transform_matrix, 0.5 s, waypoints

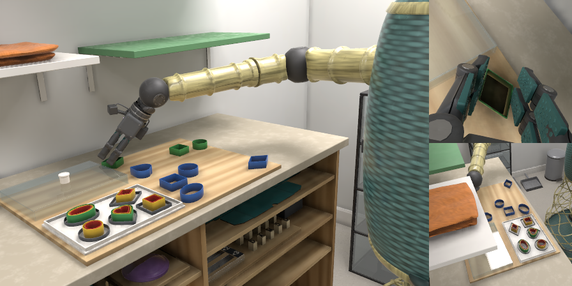R 938 -48 54, 55 32 -77, 50 -87 0, 41. Camera 47 834 469, 49 -82 -31, -86 -50 -4
matrix: 0.665 0.501 0.554 0.938 0.385 -0.865 0.322 -0.048 0.640 -0.001 -0.768 0.054; gripper: 0.041

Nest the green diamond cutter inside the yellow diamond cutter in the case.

matrix: 0.665 0.501 0.554 0.933 0.385 -0.865 0.321 -0.043 0.640 -0.001 -0.768 0.084; gripper: 0.037
